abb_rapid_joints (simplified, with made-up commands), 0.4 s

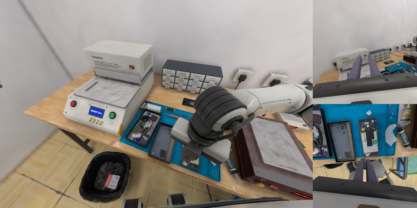R joints 82 38 -79 141 -90 98 140, 261 -120 92, 0 1 -100, -62 -79 -1, 9. L joints 57 129 -71 126 30 47 -115, 377 345 354, 73 -68 1, -68 -73 0, 24. Torso joints 264. Base. Head -5 46. Camera 150 -7 484, 70 -6 -72, -9 -100 0
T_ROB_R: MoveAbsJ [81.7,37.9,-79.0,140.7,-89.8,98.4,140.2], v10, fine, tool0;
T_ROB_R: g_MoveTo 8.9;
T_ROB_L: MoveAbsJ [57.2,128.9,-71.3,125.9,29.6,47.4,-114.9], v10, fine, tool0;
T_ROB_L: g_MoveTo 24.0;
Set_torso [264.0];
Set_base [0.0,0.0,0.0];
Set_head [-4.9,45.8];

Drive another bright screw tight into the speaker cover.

T_ROB_R: MoveAbsJ [81.8,37.6,-78.8,140.6,-89.5,98.6,133.7], v10, fine, tool0;
T_ROB_R: g_MoveTo 0.0;
